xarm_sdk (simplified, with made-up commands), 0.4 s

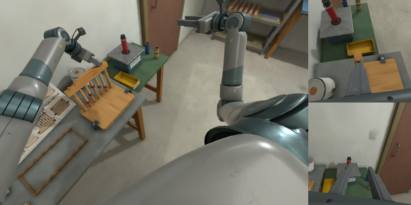R 649 -547 457, 94 16 -30, 17 -99 0, 44. L 825 -111 257, 22 -44 -87, -91 -42 -2, 0. Base. Camera 110 -40 806, 48 -30 -82, -53 -85 0
right.set_servo_cartesian([648.8, -547.1, 456.8, -179.8, -72.6, 9.6])
right.set_gripper_position(295)
left.set_servo_cartesian([825.5, -110.7, 256.6, -178.8, -29.7, -65.5])
left.set_gripper_position(0)
base.move(0.0, 0.0, 0.0)

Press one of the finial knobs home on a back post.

right.set_servo_cartesian([650.2, -547.9, 456.2, -179.8, -72.4, 9.6])
left.set_servo_cartesian([827.4, -103.9, 228.9, -180.0, -27.8, -64.8])
base.move(-0.1, 0.0, 0.0)
